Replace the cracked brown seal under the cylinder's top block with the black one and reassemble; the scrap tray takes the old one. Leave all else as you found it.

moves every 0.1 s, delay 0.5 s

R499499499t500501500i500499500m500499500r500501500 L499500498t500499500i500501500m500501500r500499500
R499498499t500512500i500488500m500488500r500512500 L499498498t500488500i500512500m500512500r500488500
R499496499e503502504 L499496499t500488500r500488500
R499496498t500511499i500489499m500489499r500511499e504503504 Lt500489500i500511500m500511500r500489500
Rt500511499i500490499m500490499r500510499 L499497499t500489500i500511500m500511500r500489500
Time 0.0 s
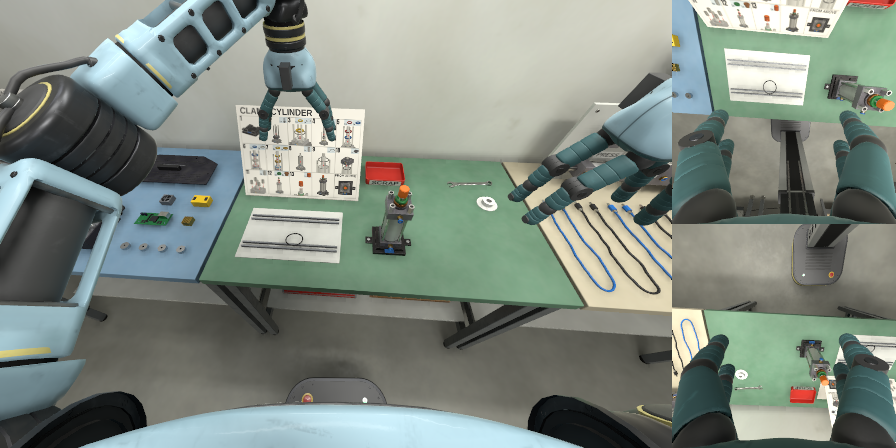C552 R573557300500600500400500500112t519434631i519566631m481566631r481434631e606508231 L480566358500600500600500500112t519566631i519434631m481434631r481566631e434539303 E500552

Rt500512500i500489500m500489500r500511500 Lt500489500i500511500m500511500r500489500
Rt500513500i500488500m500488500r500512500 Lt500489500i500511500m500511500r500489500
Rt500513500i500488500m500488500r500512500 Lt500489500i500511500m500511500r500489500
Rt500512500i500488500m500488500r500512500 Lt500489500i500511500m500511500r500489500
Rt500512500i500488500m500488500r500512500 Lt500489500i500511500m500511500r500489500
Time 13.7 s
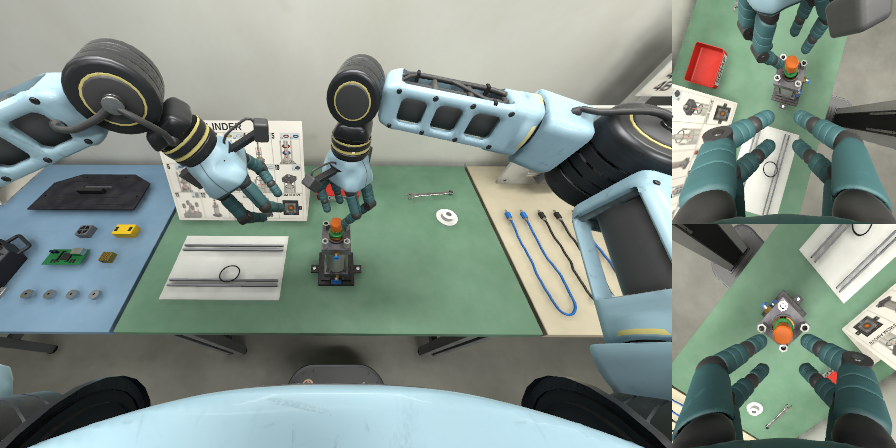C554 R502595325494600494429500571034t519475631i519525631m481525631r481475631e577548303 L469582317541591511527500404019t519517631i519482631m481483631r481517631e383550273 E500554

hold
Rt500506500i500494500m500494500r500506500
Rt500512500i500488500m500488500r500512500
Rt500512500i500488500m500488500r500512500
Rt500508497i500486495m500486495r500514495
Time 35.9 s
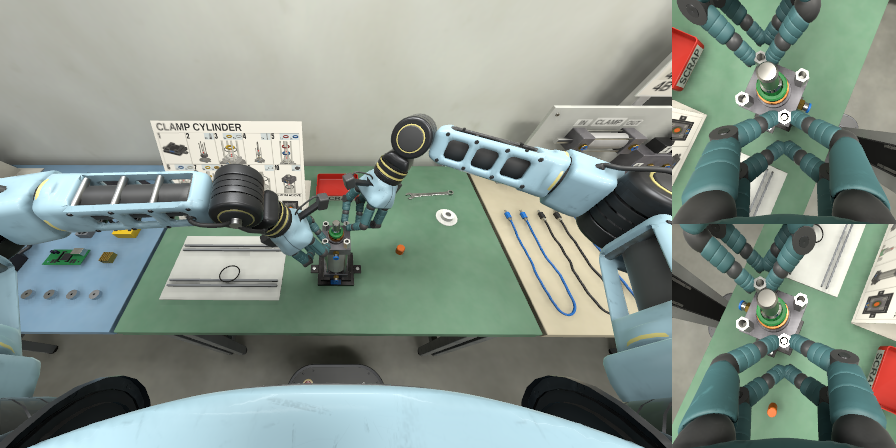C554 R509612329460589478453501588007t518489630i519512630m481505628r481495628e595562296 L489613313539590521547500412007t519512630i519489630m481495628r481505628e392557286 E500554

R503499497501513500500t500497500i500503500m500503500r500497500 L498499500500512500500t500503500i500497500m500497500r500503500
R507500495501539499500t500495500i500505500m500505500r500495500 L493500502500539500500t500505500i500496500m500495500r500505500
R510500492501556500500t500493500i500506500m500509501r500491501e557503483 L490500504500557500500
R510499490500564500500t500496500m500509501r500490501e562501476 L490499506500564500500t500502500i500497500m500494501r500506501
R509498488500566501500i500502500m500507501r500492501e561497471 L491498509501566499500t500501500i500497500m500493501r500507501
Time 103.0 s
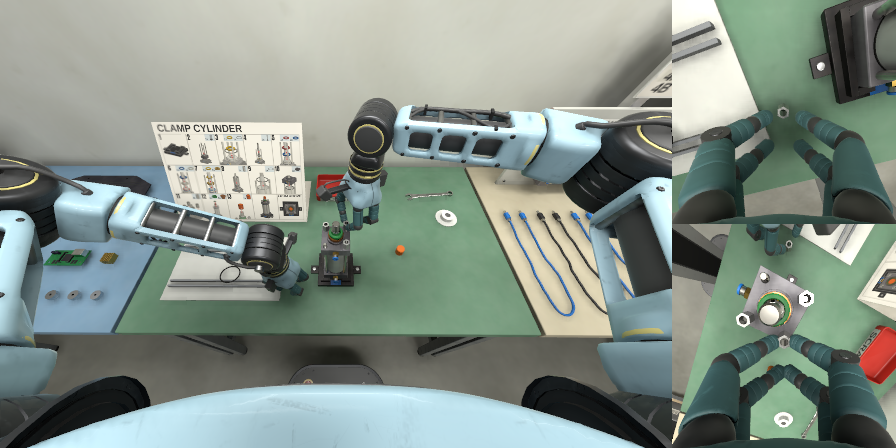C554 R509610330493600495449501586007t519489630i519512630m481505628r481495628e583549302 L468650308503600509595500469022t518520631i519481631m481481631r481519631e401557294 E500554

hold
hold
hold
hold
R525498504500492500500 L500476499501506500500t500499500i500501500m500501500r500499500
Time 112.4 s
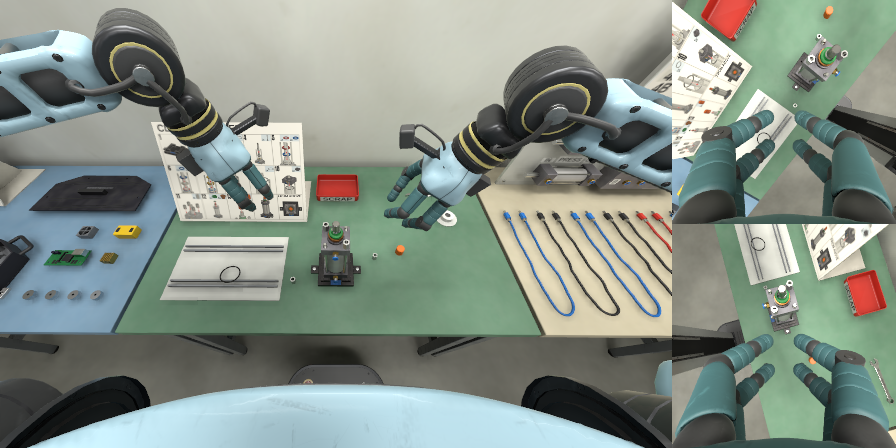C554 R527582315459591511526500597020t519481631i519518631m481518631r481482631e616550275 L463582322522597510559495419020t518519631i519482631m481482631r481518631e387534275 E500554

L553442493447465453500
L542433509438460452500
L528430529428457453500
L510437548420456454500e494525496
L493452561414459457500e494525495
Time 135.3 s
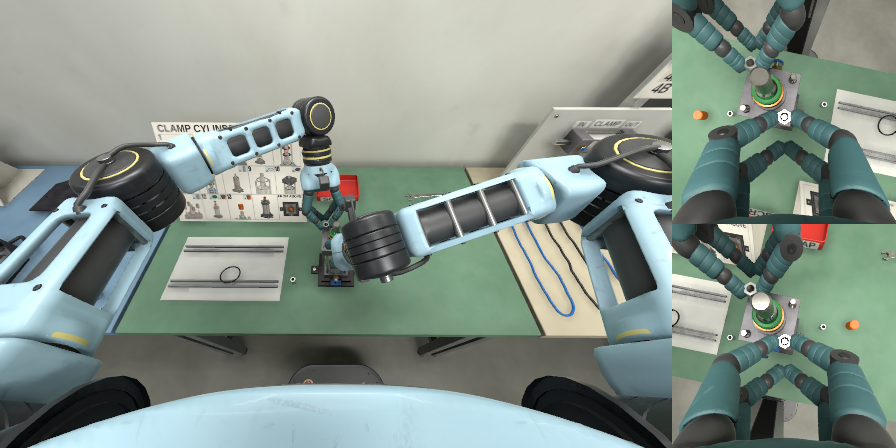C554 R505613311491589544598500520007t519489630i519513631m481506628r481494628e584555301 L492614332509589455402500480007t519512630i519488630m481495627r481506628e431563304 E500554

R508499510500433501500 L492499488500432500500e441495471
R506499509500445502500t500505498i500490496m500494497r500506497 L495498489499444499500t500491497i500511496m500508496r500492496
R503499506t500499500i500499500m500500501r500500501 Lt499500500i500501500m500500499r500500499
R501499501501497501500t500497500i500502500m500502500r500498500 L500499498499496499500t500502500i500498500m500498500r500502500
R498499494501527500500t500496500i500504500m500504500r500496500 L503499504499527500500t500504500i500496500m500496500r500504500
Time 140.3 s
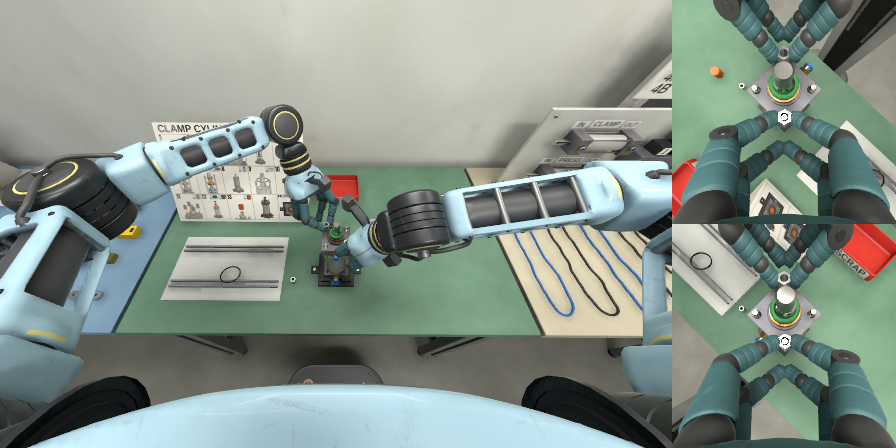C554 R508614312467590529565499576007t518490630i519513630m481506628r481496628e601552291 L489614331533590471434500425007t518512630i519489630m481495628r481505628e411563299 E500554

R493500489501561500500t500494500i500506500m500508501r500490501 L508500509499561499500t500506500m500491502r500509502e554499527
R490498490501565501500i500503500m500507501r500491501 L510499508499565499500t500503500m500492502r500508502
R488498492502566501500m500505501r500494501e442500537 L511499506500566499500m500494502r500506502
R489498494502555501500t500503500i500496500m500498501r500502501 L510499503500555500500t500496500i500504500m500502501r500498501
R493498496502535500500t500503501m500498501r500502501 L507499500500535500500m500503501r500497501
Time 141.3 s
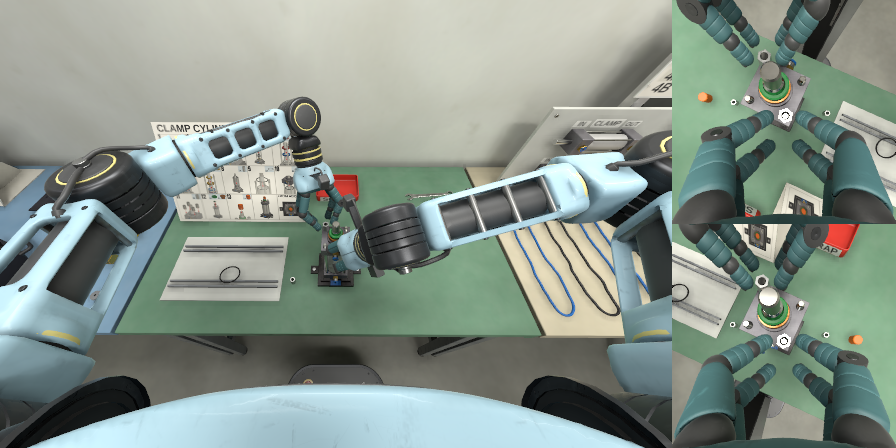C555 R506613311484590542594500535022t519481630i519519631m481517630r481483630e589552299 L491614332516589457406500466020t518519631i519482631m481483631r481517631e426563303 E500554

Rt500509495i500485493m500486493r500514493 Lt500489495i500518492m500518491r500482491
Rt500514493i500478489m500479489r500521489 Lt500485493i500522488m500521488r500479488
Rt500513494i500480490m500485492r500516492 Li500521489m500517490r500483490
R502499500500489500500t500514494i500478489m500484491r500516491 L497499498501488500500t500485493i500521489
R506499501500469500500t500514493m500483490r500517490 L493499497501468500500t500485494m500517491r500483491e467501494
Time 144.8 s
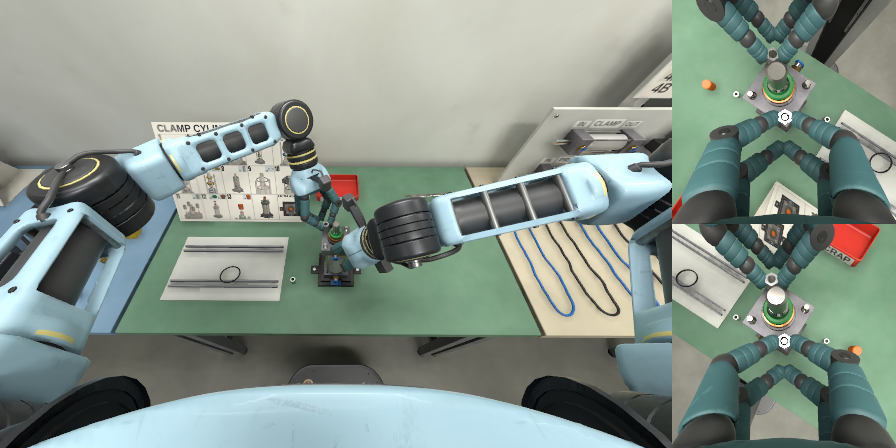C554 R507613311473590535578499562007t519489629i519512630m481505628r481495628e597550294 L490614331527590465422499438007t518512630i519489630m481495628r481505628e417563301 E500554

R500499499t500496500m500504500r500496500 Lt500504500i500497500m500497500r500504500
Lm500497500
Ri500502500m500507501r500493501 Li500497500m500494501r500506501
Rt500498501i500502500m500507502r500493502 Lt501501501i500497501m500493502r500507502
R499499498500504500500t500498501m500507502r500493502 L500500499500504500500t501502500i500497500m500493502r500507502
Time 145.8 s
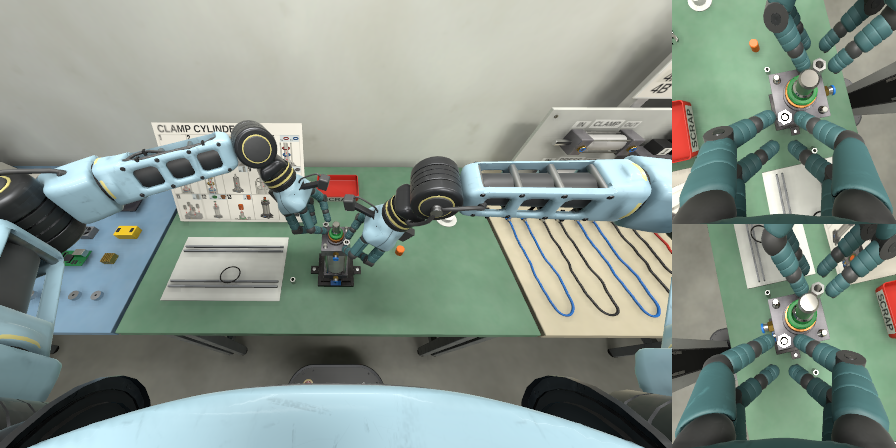C554 R509613314456589510522500598019t519483630i519518630m481514629r481486629e606551287 L488613328544589490478499402018t518518631i519483631m481486629r481513629e400562292 E500554

R488498493502563501500t500504500i500495500m500496500r500504500 L511499505500563500500t500496500i500504500m500505500r500496500e567493519
R490498495502546501500i500494500 L508499501500545500500e551494513
Rt500504500m500496500r500505500 L504499499500525501500t500496500i500504500m500505500r500495500e530497506
R497499497501510500500t500504500i500495500m500496500r500505500 Lt500496500i500504500m500505500r500495500e511498501
Rt500502500i500499499m500498500r500502500 Lt500496500i500504500r500496500
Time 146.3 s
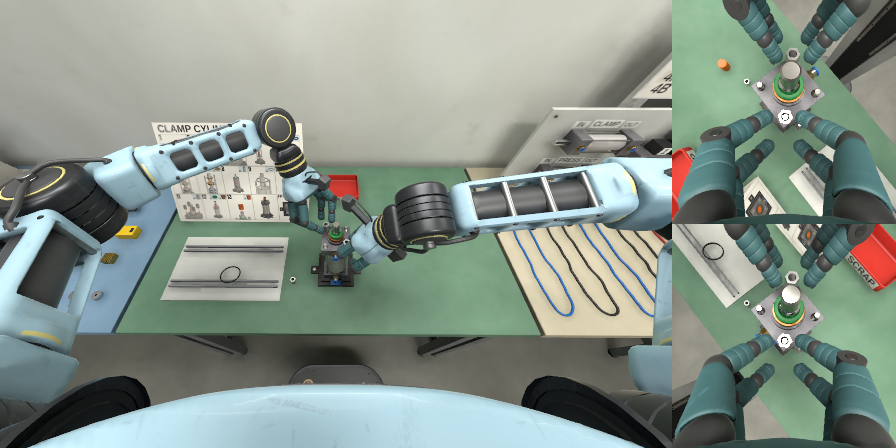C554 R508614312469590531569500572022t519481631i519519631m481519631r481481631e600550292 L490614331532589468430499428022t519519631i519481631m481481631r481519631e413564299 E500554

R500500498t500503499i500492497m500494498r500506498 Lt500499500i500501500m500502500r500499500
Rt500509496i500483492m500486493r500514493 Lt500496498i500507497m500508497r500493497
Rt500514493i500475487m500478488r500522488 Lt500489495i500516492m500516492r500484492
R500499499500496500500t500514493i500476487m500482490 L500499499500496500500t500484492i500523488m500522487r500478488
R504499500500479500500t500515494i500475488m500484492 L496499497501479500500
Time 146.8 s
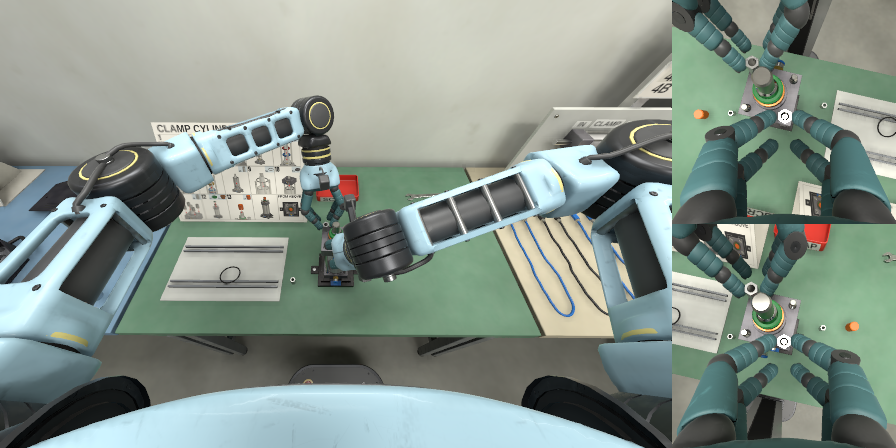C555 R505613311490589544598500522012t519486631i519514631m481514631r481486631e584551301 L492614332509589455402499479013t519515631i519485631m481487631r481514631e431562304 E500554

R508499502500458500500t500514494i500475487 L492499496501458500500t500484493i500522489m500517490r500483491
R510499504500443500500e555495466 L490499493501443500500e441503483
R510499507500436500500r500516492 L489499491500435499500e436502477
R508499509500434501500 L491499489499433499500i500521489e438498472
R506499510500437501500t500510496i500481491m500488494r500512494 L493499488499436499500t500488495i500516492m500513493r500487493
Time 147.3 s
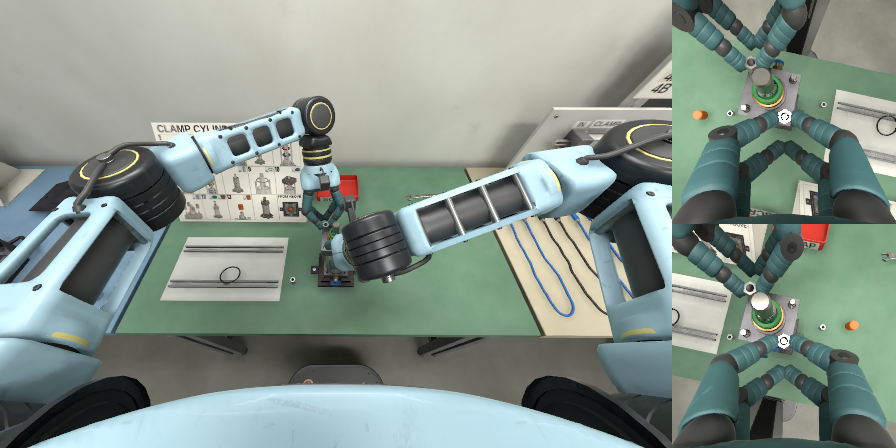C555 R505613310490589544598500522007t519488630i519512630m481506627r481495627e584551301 L492614332509589455402499479007t519512630i519489630m481495628r481506628e431562304 E500554

R504499507501455502500t500503499i500493498m500496498r500504498 L496499490499455499500t500496499i500506498m500505498r500495498
R501499503501479501500t500499500i500501500m500501500r500499500 L499499495499479499500t500501500i500499500m500499500r500501500
R499499497501512500500t500497500i500503500m500503500r500497500 L501499501499512499500t500503500i500497500m500497500r500503500
R497500492500539499500t500495500i500504500m500505500r500495500 L504500506499539499500t500505500i500496500m500495500r500505500
R494500489500556500500 L507500508499556500500
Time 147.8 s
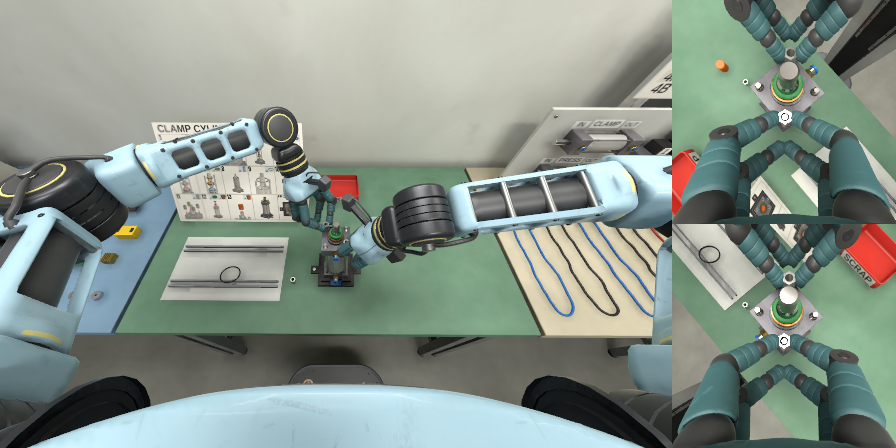C554 R508613313464590525558500582007t519489630i519512631m481505628r481495628e602549290 L489614330536590474442500419007t518512630i519489630m481495628r481506628e409563297 E500554

R492499489501564500500t500498500 L509500508499564500500t500502500m500494500r500505500
R489498491502566501500t500499500i500502499m500505501r500495501 L511499507500566499500t500501500i500497500m500493501r500506501e567496525
R488498493502563501500t499503501i500495500m500502503r500499503 L511498505500563499500t500496501i500503501m500500503r500501503e566493519
R490498495502546501500i500495500r500499503 L508498502500545500500i500503501m500500503r500500503
Rt500503501 L504499499500525501500t500496501
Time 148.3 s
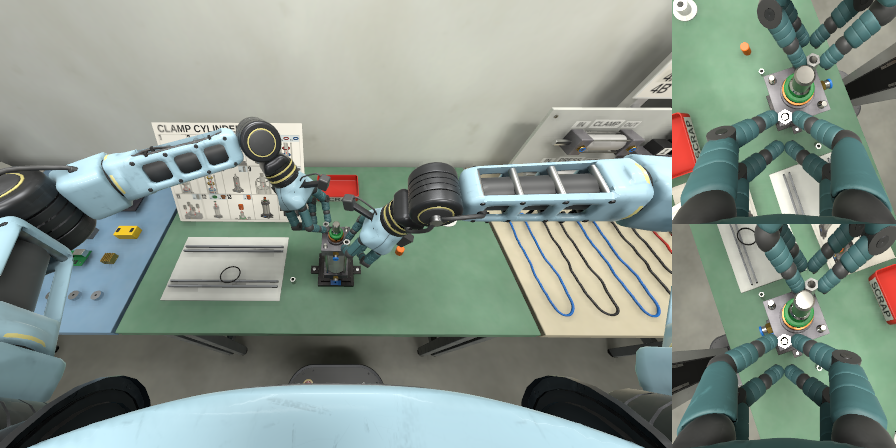C554 R509613313459590518540500592014t519485630i519515631m481509628r481491628e605549288 L489614329541589482460500409014t518516630i519486630m481492628r481509628e404563295 E500554

Rt500501500i500499500m500501501 Lt500498500i500501500m500501500r500499500
Rt500505498i500492497m500493497r500507497 L501499498t500494498i500508497m500509497r500492497
Rt500511495i500482492m500484493r500517492 Lt500488494i500517492m500518491r500483492
Rt500515492i500474486m500477487r500523487 Lt500483492i500524488m500524487r500477488
Rt500514493i500476487m500482490r500518490 Li500522489m500517490r500483490
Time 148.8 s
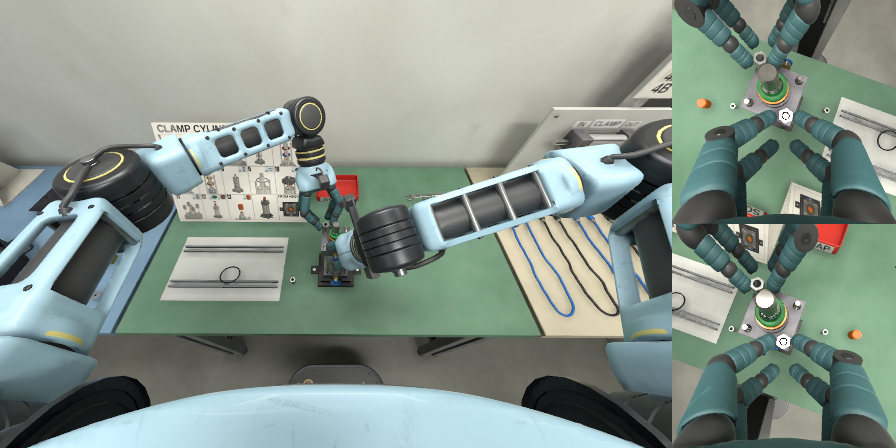C555 R506613311487589543596500529013t519485631i519514631m481513630r481487630e587549300 L492614332513589456404500471014t518515631i519485631m481487631r481514631e428562304 E500554

R500499499501497500500t500514494i500475487m500483491 L499499499500496500500i500522488m500517490r500483490
R504499500500479500500 L496499497500479500500t500484492r500482490
R508499502500458500500 L492499495501458500500i500522488
R510499504500443500500e556496467 L490499493501443500500e439503483
R510499506500436500500 L489499491500436500500e435501476
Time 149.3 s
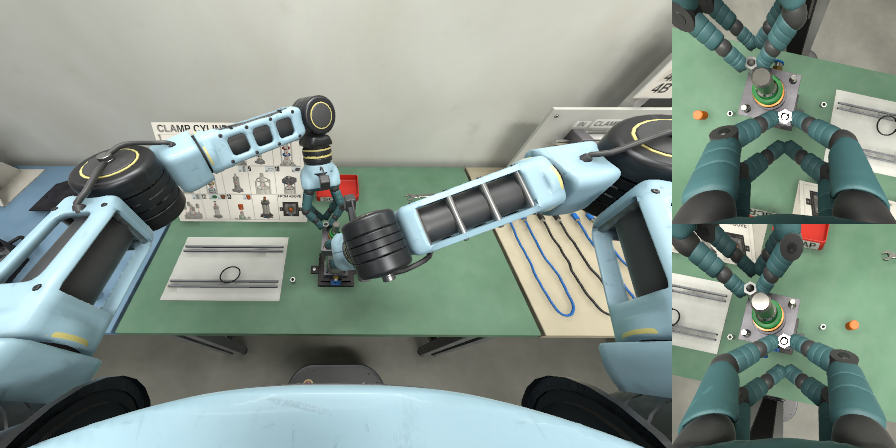C554 R505613310491589544598500521007t519489630i519512631m481506628r481495628e584549301 L492614332509589455402499479007t518513631i519489630m481495628r481506628e431562304 E500554

R509499509500434501500 L491499489500434499500e440499473
R507499510500437501500t500510496i500481491m500487494r500513494 L493499488499436499500t500488495i500517492m500513493r500487493e448498472
R504499508501455502500t500503499i500493497m500496498r500504498 L496498490499455499500t500496499i500506498m500505498r500495498e466496480
R501499503501479501500t500499500i500501500m500501500r500499500 L498498495499479499500t500501500i500499500m500499500r500501500
R499499497501512500500t500497500i500503500m500503500r500497500 L501499501499513499500t500503500i500497500m500497500r500503500
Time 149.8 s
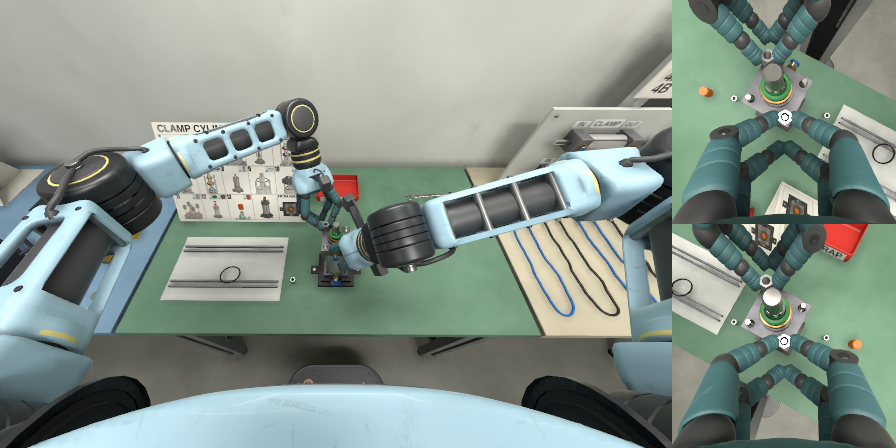C554 R507613311476590537584500555007t519489630i519512631m481506628r481495628e595549295 L490614331524590463416499446007t518512630i519489630m481495628r481506628e419563302 E500554

R497500492501539499500t500495500i500505500m500505500r500495500 L504500506499539500500t500505500i500496500m500495500r500505500
R494500489501556500500t500493500i500506500m500508501r500492501 L507500509499557499500t500506500i500494500m500491501r500508501
R491499489501563501500t500496501i500504500m500509502r500491502 L509500509499564499500t500504500m500490502r500508502
R489498491502566501500t500498501m500507502r500492502 L511500507500566499500m500492502r500507502
R488498493502563501500t500503501i500495500m500499502r500501502 L511499504500563500500t501496501i500504501m500501502r500499502e567494519
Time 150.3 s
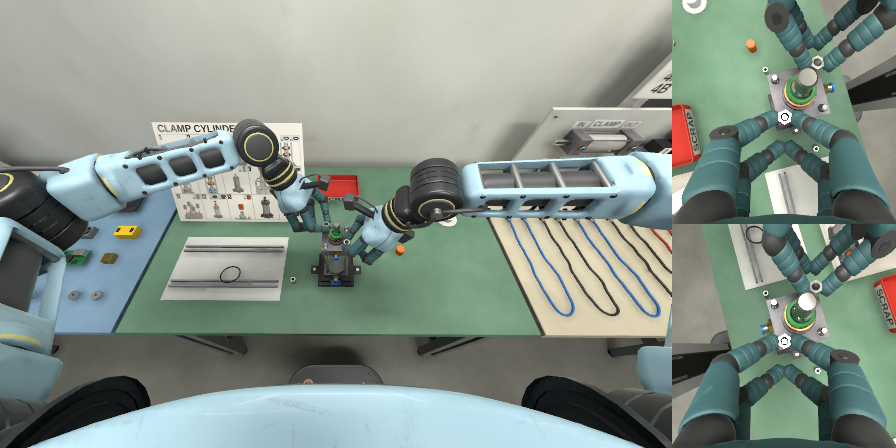C554 R509613314457589512526500596008t519488630i519513631m481506628r481494628e605549287 L488614329543590488474500403008t518513631i519488630m481495629r481507629e401562293 E500554

R490498495502546501500t500504500i500495500m500497501r500502501 L509498501500545500500i500504501m500503501r500497501
Rt500505500i500495500m500496500r500504500 L505498499500525500500t500496500i500504500m500504500r500496500
R498499497501510500500t500505500i500495500m500496500r500504500 Lt500494500i500505500m500504500r500496500
Rt500504499i500494498m500494498r500506498 L500499498t500495499i500507498m500506498r500494498
Rt500508496i500485494m500486494r500514494 Lt500490496i500515494m500514494r500486494
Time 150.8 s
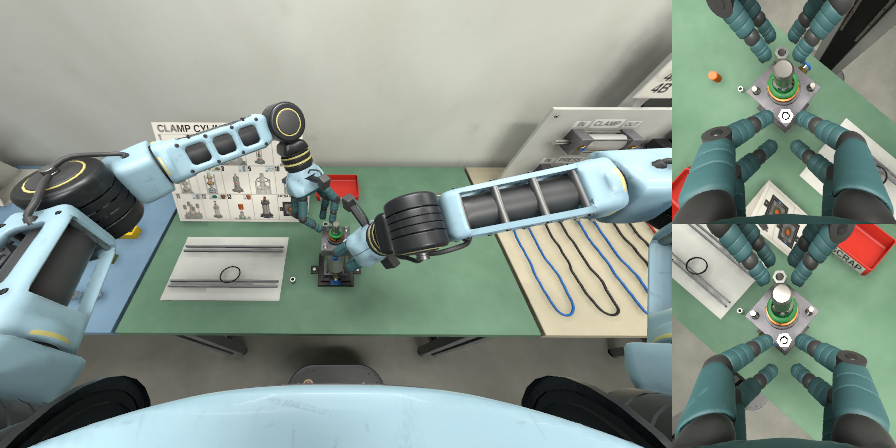C554 R507613311475590536582500558022t519481631i519519631m481516630r481484630e595548295 L490614332526589462418499443022t518520631i519482631m481484630r481516630e418564301 E500554

Rt500514493i500477488m500479489r500521489 Lt500487493i500519490m500518490r500482490
Rt500514493i500476488m500481490r500519490 Lt500488494i500518491m500514493r500486493
R500499499500496500500t500515493i500476487m500482490r500518490 L499499499500497501500t500485494i500521489m500516492r500484492
R504499500500479500500 L496499497500479501500t500484493i500523488m500518491r500482491
R508499502500458500500 L492499496501458500500m500518490r500482490
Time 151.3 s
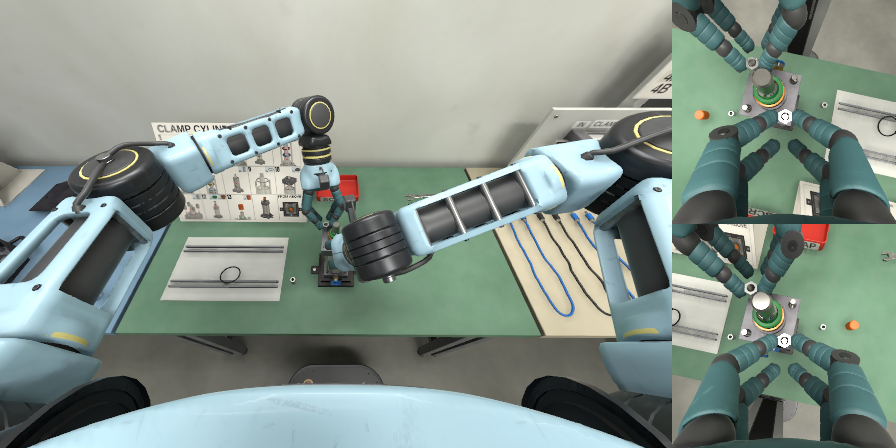C554 R505613310491589545598500521010t519487631i519514631m481511631r481489631e583549301 L492614332510589455402500479010t519514632i519488631m481489631r481511631e431562304 E500554

R510499504500443500500 L490499493501442500500i500524488e440503483
R510499507500436500500 L489499491500436500500i500523488e436500477
R509499509500434501500 L491499489499434499500
R507498510500437501500t500511495i500481491m500486493r500513493 L493499488499437499500t500488495i500517492m500513493r500487493
R504498508501455502500t500504499i500493498m500495498r500505498 L496499490499455499500t500496499i500506498m500505498r500495498
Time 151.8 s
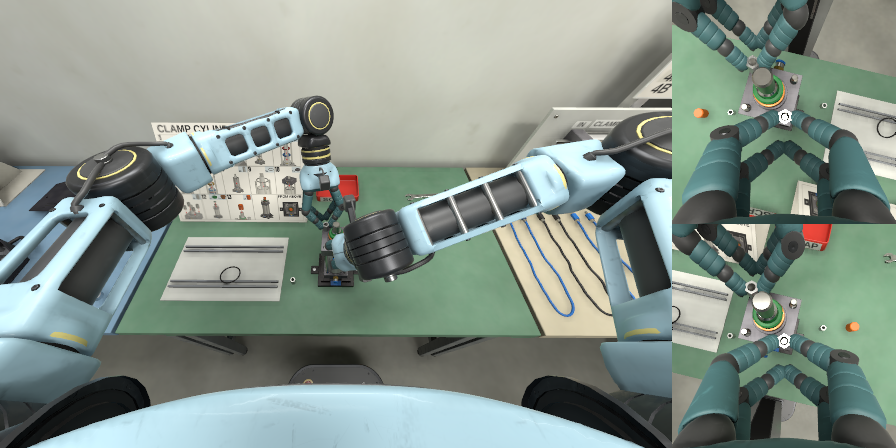C554 R506613311488589544596500527007t519489630i519512630m481505628r481495628e585548300 L492614332511589456404499473007t519512630i519489630m481495628r481505628e429562304 E500554

R501498503501479502500t500499500i500501500m500501500r500499500 L499499494499479499500t500501500i500499500m500499500r500501500
R499499497501512501500t500497500i500503500m500503500r500497500e498495501 L502499501499512499500t500503500i500497500m500497500r500503500
R497500492501539499500t500495500i500505500m500505500r500495500 L504500506499539500500t500505500i500496500m500495500r500505500
R494500489500556499500t500493500i500506500m500509501r500491501 L506500509500557500500t500507500i500493500m500491501r500509501
R491499489501563500500t500496501i500504500m500509502r500491502 L509500508499564499500t500505500i500495500m500490502r500509502
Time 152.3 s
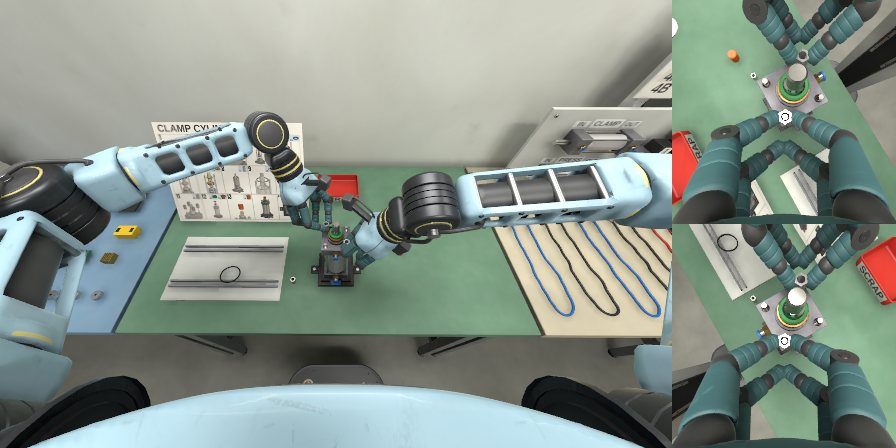C554 R509613313460590518542500591007t519489630i519512630m481505628r481495628e604548288 L489613330540590481458500409007t518513630i519489630m481495629r481505629e404562295 E500554

R489499491502566501500t500498501m500507502r500492502 L511500507499566499500t500501500r500508501e568497525
R488498493502563501500t500503501i500495500m500498502r500501502 L511499504499563500500t500496500i500505500m500502501r500498501e569494520
R491498495502546501500t500505500i500495500m500497501 L508498502500545500500t500491500i500505500m500504500r500497500e549493511
R494498496t500505500i500495500m500495500 L505498499501525500500t500496500m500504500
R497499497501510500500t500505500i500495500r500504500 Lt500496500i500504500m500503500r500496500
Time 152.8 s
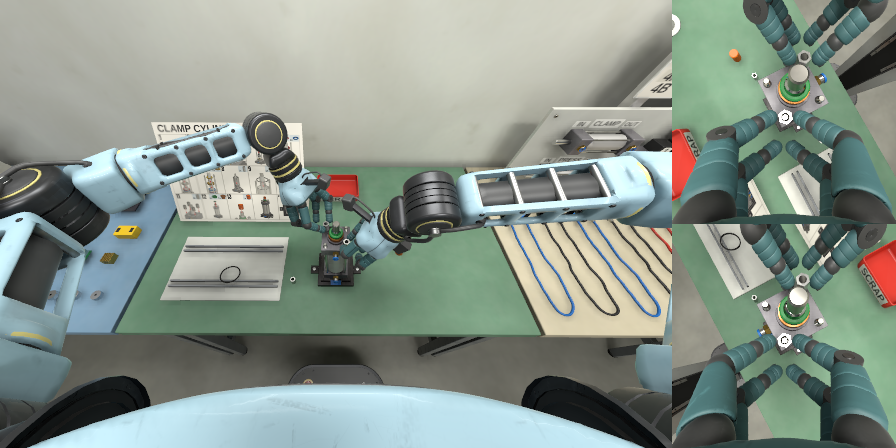C554 R509613313461590521548500588016t519484630i519516631m481510629r481491629e602547290 L489613330539589478452499412015t518517631i519485631m481491629r481510629e408563297 E500554

R499499498t500503499i500496499m500495498r500505498 Lt500498499i500503499m500503499r500497499
Rt500508497i500487495m500487495r500513495 Lt500493497i500510496m500510496r500490496
Rt500513494i500479490m500479490r500520490 Lt500487494i500519491m500518491r500483491
Rt500514493i500477488m500480489r500519489 Lt500485493i500523488m500521489r500480489
R501499499500496500500t500514493i500478489m500483491r500517491 L499499499500497500500m500516491r500484491
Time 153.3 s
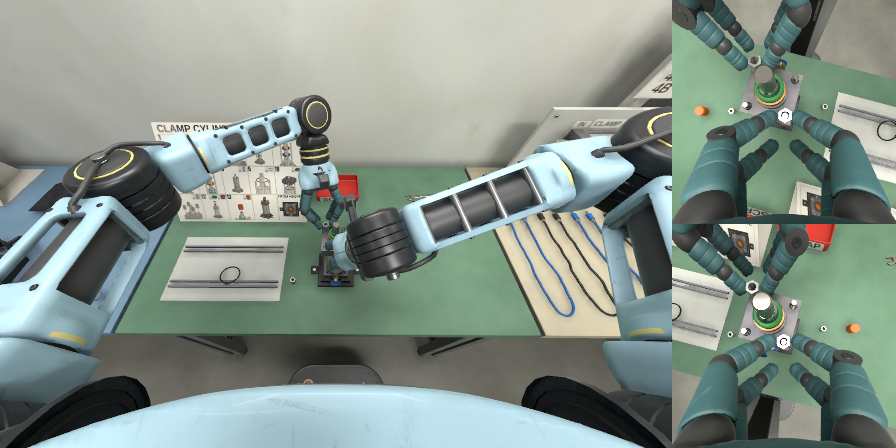C555 R506613310490589544597500523013t519485631i519515631m481513631r481486631e584547300 L492613332511589455403500477012t518515631i519486631m481487631r481514631e430562304 E500554

R504499500500479500500t500513494i500479490m500485492r500515492 L495499497500479500500t500484493i500522488m500516491r500484491
R508499502500458500500 L492499496500458500500
R510499504500443500500e556498467 L489499493500442500500e441504483
R510499507500436500500e553498464 L489499491500435500500e437501476
R509499509500434501500e540500469 L491499489500433500500e441498473
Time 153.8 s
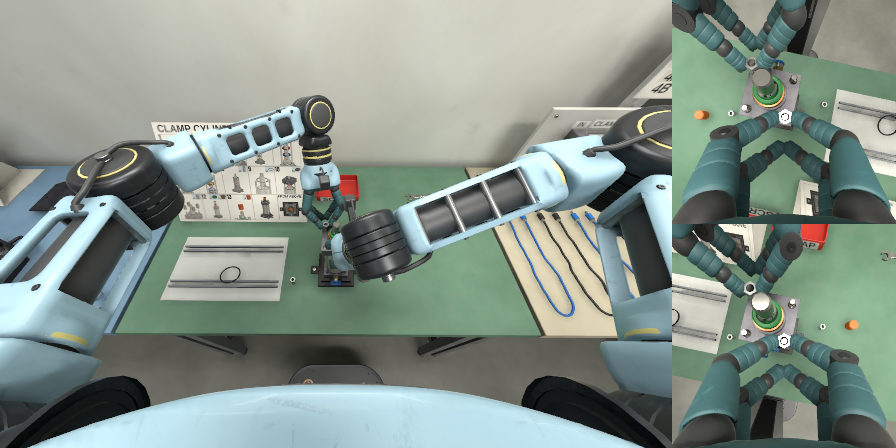C554 R505613310491589544598500521007t519489630i519512631m481505629r481494629e583547301 L492614332509589455402500479007t518513630i519489630m481495628r481506627e431562304 E500554

R507499510500437502500t499509496i500484492m500489494r500512494 L493499488499437499500t500488495i500517492m500512494r500488494e448496472
R504499508501455502500t500503499i500494498m500496498r500504498 L496499490499455499500t500496499i500506498m500504498r500496498
R501499504501479502500t500499500i500501500m500501500r500499500 L499499495499480499500t500501500i500499500m500499500r500501500
R499499497501512500500t500497500i500503500m500503500r500497500 L501499501499513499500t500503500i500497500m500497500r500503500
R497499492501539499500t500495500i500505500m500505500r500495500 L504500506499539500500t500505500i500496500m500496500r500504500
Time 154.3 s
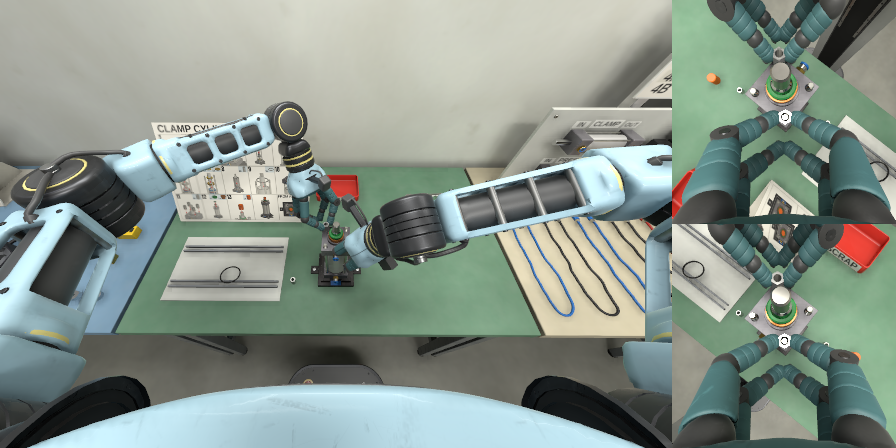C554 R508613312470590532572499569007t519489630i519512631m481505629r481494629e598547293 L490614331530590468428500431007t518513630i519489630m481495628r481506627e414563300 E500554

R494499489501556500500t500493500i500506500m500510501r500491501 L507500509499556500500
R491499489501564501500t500495501i500504500m500510502r500491502 L509500508499564500500t500502500i500496500m500494501r500505501
R489499491501566501500m500508502r500493502e449497534 L511499506499566499500m500493502r500506502
R488499493502563501500t500504500i500495500m500498501r500502501 L511499504500563499500t500497501i500504501m500499503r500502503e567494520
R491498495502546500500i500495500m500497501 L508498502500545499500i500504501m500500502
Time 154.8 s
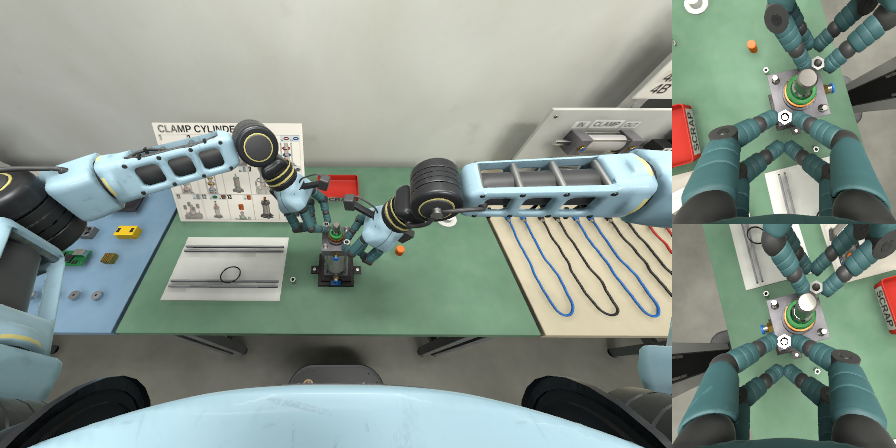C554 R509613314457589513528500596011t519487630i519514631m481507629r481492629e605547288 L488614329543589487471500404011t518515630i519487631m481493628r481508628e401562293 E500554

R494498496t500505500i500495500m500496500 L504498500500525500500t500496500i500504500m500502501
R497498497501510500500t500504500i500495500m500496500r500503500 Li500501500m500499500
Rt499500500i500499500m500499500r500501500 L501500498501503501500t500495498i500509497m500508497r500493497
Rt500503498i500493497m500493497r500507497 Lt500489495i500518492m500517492r500484492
Rt500509496i500483493m500484493r500516493 Lt500484492i500525486m500524487r500477487
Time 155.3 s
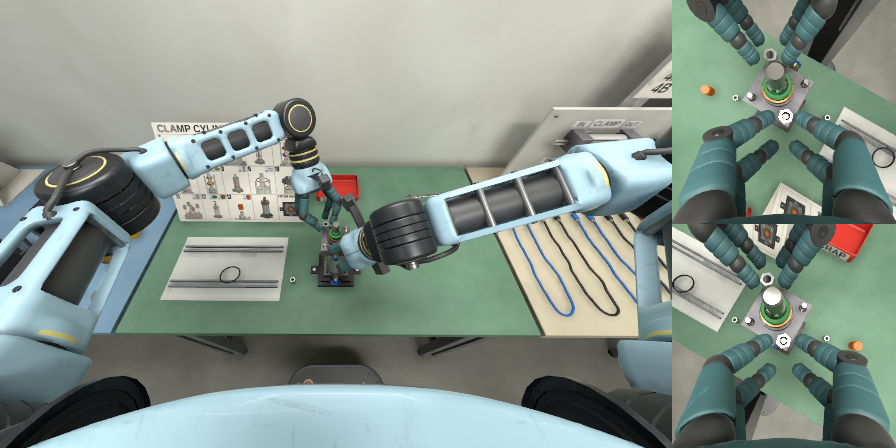C554 R506613311481590540591500542021t519482631i519519631m481517631r481483631e590545298 L491613332519589458409500458018t518517631i519483631m481486630r481514630e424563303 E500554

Rt500515493i500475487m500477488r500523488 Li500523487m500518490r500482490
R501500499500496500500 L499499498500496500500r500483491
R504500500500478500500t500514494m500482490 L495499497500479500500
R508499502500458500500 L492499495501458500500
R510499504500443500500 L490499493501443500500
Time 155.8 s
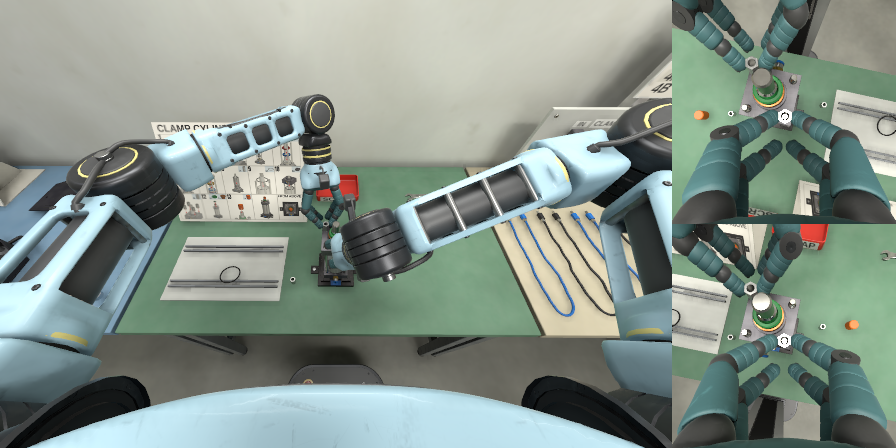C554 R505613310491589544598500520011t519487630i519514631m481511631r481489630e582545301 L492613332509589455402499479008t518513630i519489631m481494628r481507628e431561305 E500554

R510499507500436500500 L489499491500436500500e437502477
R509499509500434501500 L491499489499434499500e440497473
R507499510501437501500t500510496i500481491m500487493r500513493 L493499487499437499500t501488496i500517492m500513494r500487494
R504499508501455502500t500503499i500493498m500495498r500505498 L496499490499455499500t500496499i500506498m500504498r500496498
Rt500499500i500501500m500501500r500499500 Lt500501500i500499500m500499500r500501500
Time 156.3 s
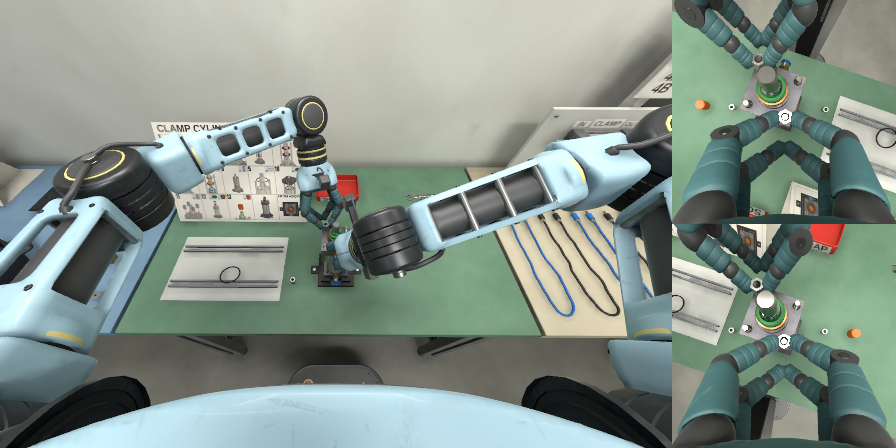C555 R506613311483589541592500540007t519489629i519512630m481505628r481495628e589545298 L491613331517589458408499461007t518513630i519490630m481495628r481506628e425562303 E500554

R500499501t500497500i500503500m500503500r500497500 L500499497t500503500i500497500m500497500r500503500
Rt500495500i500505500m500505500r500495500 Lt500504500i500497500m500496500r500504500
Lt500503500
Rt500498500m500506501r500494501 Li500496500m500494501r500505501
Rt500498500i500502500m500507501r500493501 Li500496500m500493502r500506502
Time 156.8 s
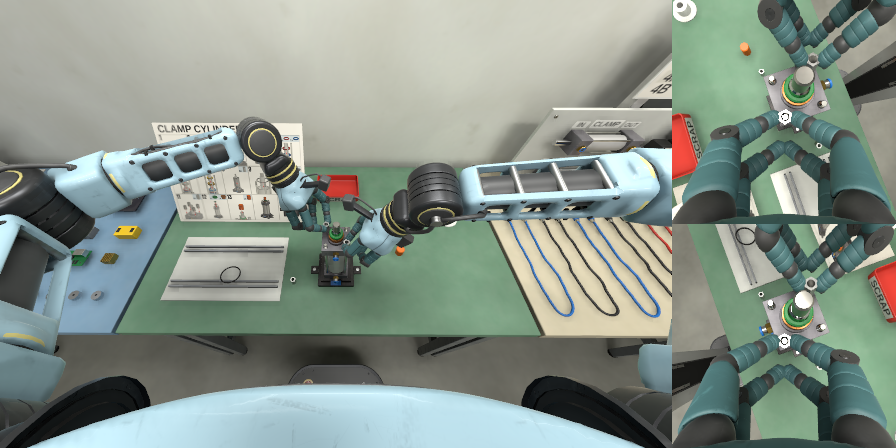C554 R509613314457590513530500596008t519489630i519513631m481506628r481494628e605547288 L488614329543590487471500404008t518513630i519489630m481495628r481506628e401562293 E500554

Rt500498501m500507502r500493502 Lt500501501i500496500m500492502r500507502
R499500497500511500500 L501500501500512500500t500502501
R498500493500532499500i500501500m500503501r500496501 L502500505500532500500m500496501r500504501
R495500489500550499500t500499500 L505500508500550500500m500497501
R493499489501561500500m500502500 L508500509500561500500
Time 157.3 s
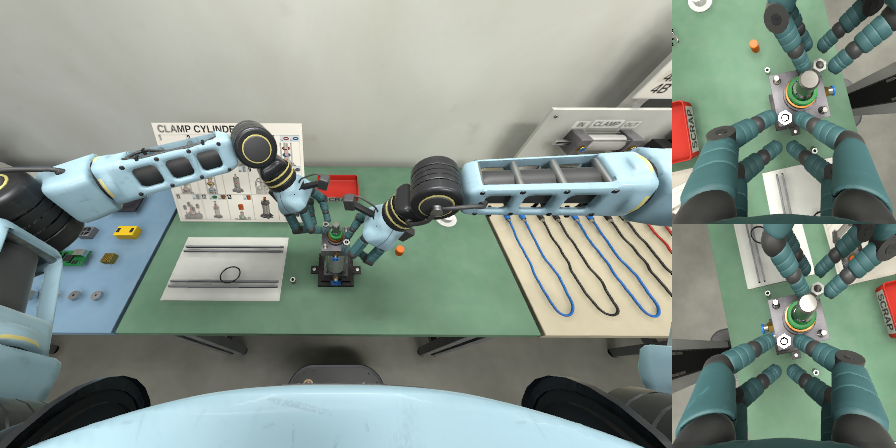C554 R509613314456589510522500598018t519483630i519517631m481511629r481489629e605547287 L488613328544589490478499402016t518517630i519485631m481491628r481511628e400562292 E500554

R490499490502565501500e456494531 L510499508500564499500
R488498492502566501500e442496535 L511499506500566499500e569495522
R489498494502555501500t500504500i500496500m500496500r500504500 L510499503500555500500t501495500i500504500m500505500r500496500
R492498495502535501500 L506499500500535500500
R496499496501517500500t500504500i500496500 Lt500495500i500504500m500505500r500496500
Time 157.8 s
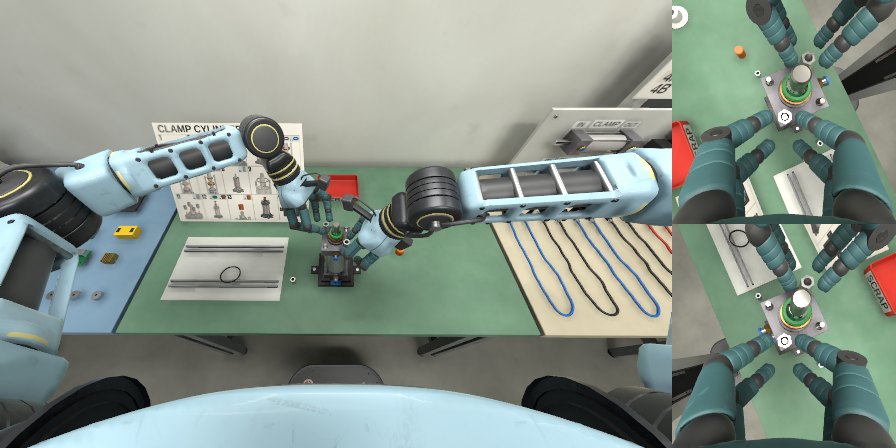C554 R509613313462590521548500588022t519481631i519519631m481518631r481481631e603546289 L489614330539589478452499412022t518519631i519481631m481482631r481518631e406563296 E500554

Rt500504500i500496500m500496500r500504500 L501499498t500495500i500504500m500505500r500496500
Rt500504500i500496500m500496500r500504500 Li500504500r500496500
Rt500504500i500496500m500496500r500504500 Lt500498499i500502499m500503499r500498499
Rt500501499i500496498m500497499r500502499 Lt500493496i500510496m500510495r500491496
Rt500506497i500487494m500489495r500511495 Lt500487493i500518491m500518490r500483491
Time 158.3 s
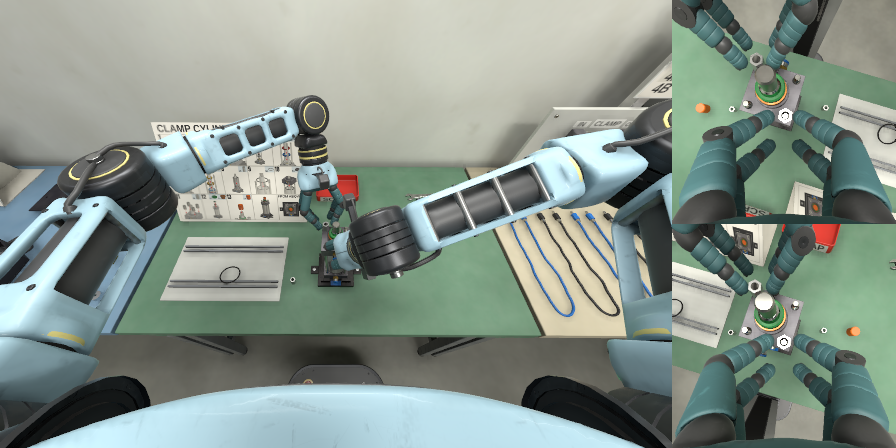C555 R506613311489589544597500526017t519483631i519517631m481517631r481483631e584544300 L492613332511589455403500475016t519516631i519483631m481484631r481516631e429562304 E500554

Rt500512494i500478489m500481490r500519490 Lt500484492i500522488m500521488r500480489
Rt500514493i500476487m500481489r500520489 Li500521489m500516491r500484491
R502499500500488500500t500515493i500476488m500484491r500516491 L498499498500488500500t500484493i500521489m500516491
R506499502500468500500 L494499497500468501500
R510499504500449500500 L491499495500449501500e449504487
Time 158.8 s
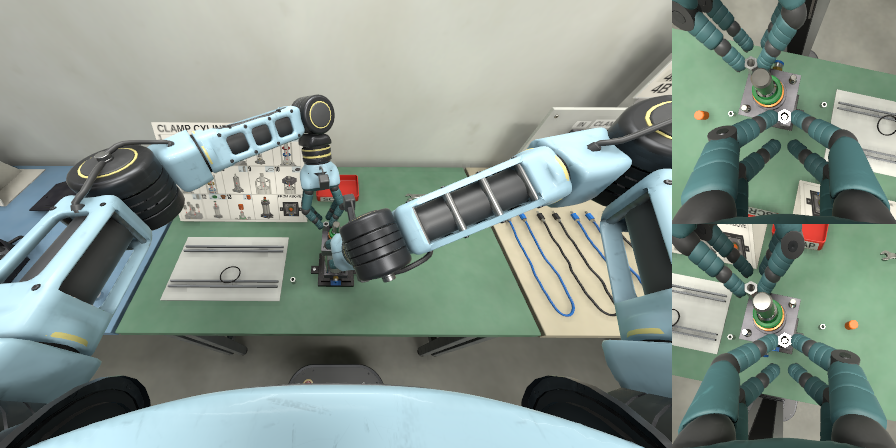C554 R505613310491589544598499521010t519488631i519514631m481512631r481488630e582545301 L492613332509589455402500480009t519513631i519487630m481490630r481511630e431562305 E500554

R511499506500439500500t500514494 L490498492500438500500e439501481
R510499508500434501500 L491499490500434500500
R508499510500433501500 L492499488500433499500
R505499510500445502500t500507497i500487495m500492496r500508496 L495498489500445499500t500492497i500511495m500508496r500492496
R503499506501466502500t500499500i500499500m500500499r500499500 L497498493499466499500t500500501i500499500m500499500r500499500
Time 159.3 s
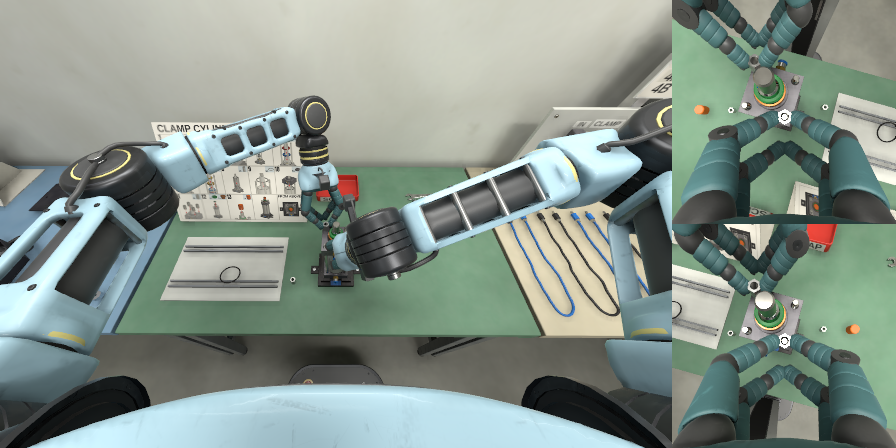C554 R506613311486589542595499533007t519489629i519512630m481505627r481494627e586545299 L491614332514589457405499468007t519512630i519489630m481496627r481506627e427562304 E500554

R500499501501496501500t500498500i500502500m500502500r500498500 L500499499499497499500t500502500i500498500m500498500r500502500
R498500494501527500500t500496500i500504500m500504500r500496500 L503499505499527499500t500504500i500496500m500496500r500504500
R495500490500549500500i500504499m500504500e484490512 L505500508500549500500t500504499m500497500r500504500
R493500489501561500500r500497500 L508500509500561500500
R490499490501565500500t500498501i500502500m500506502r500494502 L510500507500565500500e563498526
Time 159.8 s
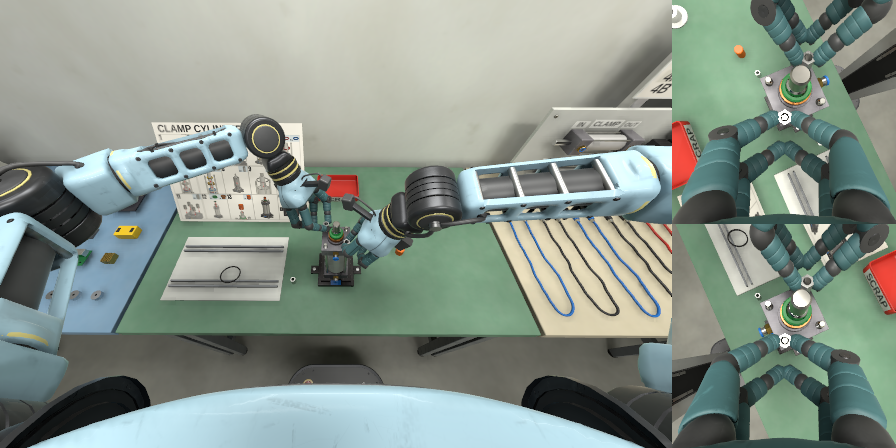C554 R509613314459590515535500594007t519489630i519513631m481505627r481494627e604546288 L489613329541590485466500406007t518512630i519489630m481495627r481506628e403562294 E500554

R488498492502566501500t500497501i500502501m500507503r500493503 L511499505499566499500i500499500m500496501r500503501e571494524
R489498494502555501500t499502501i500497501m500502503r500498503 L510499502499555500500t500497501i500502501m500498503r500502503
R492498495502535501500t499504501 L506499500500535500500
Ri500496500m500497501r500503501 L503499499t500497501r500500502
R499499497501506500500t500504500i500495500m500497500r500503500 Lt500496501i500504501r500498501
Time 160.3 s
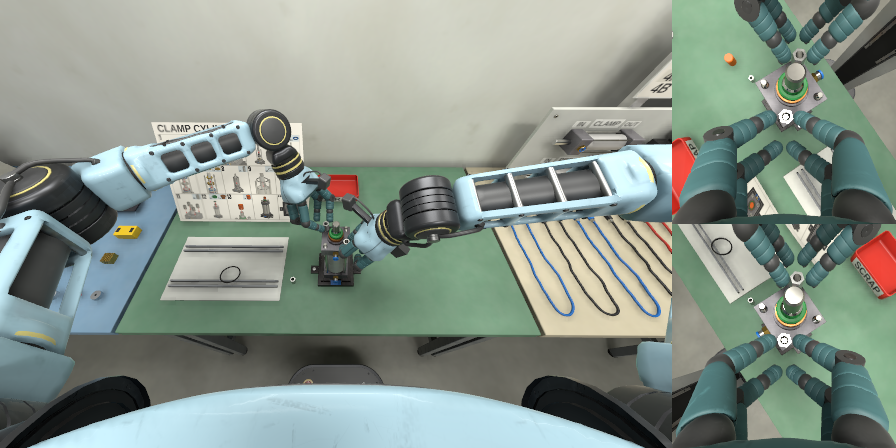C554 R508613312466590527562500578016t519485630i519517630m481510628r481490628e600544291 L489613331535589472437499422017t518517630i519484630m481491628r481511628e410563298 E500554

Rt500503499i500495499m500496499r500504499 Lt500497499i500504499m500503499r500496499
Rt500509496i500486495m500487495r500513495 Lt500493496i500511495m500511495r500489495
Rt500515493i500478489m500480490r500520490 Lt500487493i500519490m500519490r500481490
Lt500485493i500522488m500520489r500480489
R502499500500488500500t500513494i500480490m500487493r500513493 L498499498500489500500t500485493m500518490
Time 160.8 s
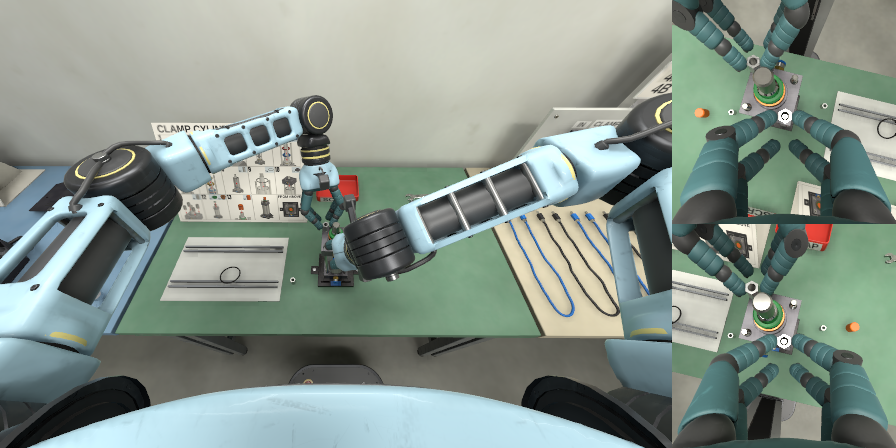C555 R505613310490589544597500522012t518486631i519515631m481514631r481486631e583544300 L492614332510589455402500478013t518515631i519486631m481488631r481513631e430562304 E500554

R506499502500468500500t500512495i500482492m500488494r500512494 L494499497500469500500
R509499504500449500500m500489494r500511494 L491499494500450500500
R511499506500439500500i500483492m500489495r500511495 L489498492500438500500i500521489e437502480
R510499508500434500500 L490498490500434500500e437497475
R508499510500433501500 L492499488500433500500
